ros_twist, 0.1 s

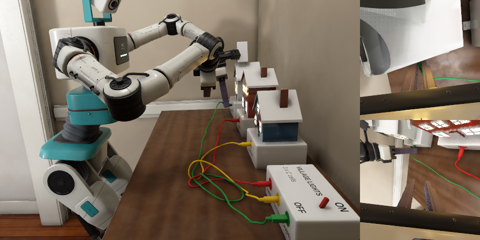R 454 -59 157, 0 78 -62, 0 -62 -78, 28. L 546 154 50, 18 0 -98, -2 -100 0, 13. Base. Camera 416 -1112 352, -6 96 -28, 100 5 -5

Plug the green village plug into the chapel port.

right_twist: {linear: {x: 0.000, y: 0.000, z: 0.000}, angular: {x: 0.00, y: 0.00, z: 0.00}}
right_gripper: {position: 0.028}
left_twist: {linear: {x: 0.000, y: 0.000, z: 0.000}, angular: {x: 0.00, y: 0.00, z: 0.00}}
left_gripper: {position: 0.028}
cmd_vel: {linear: {x: 0.000, y: 0.000}, angular: {z: 0.00}}
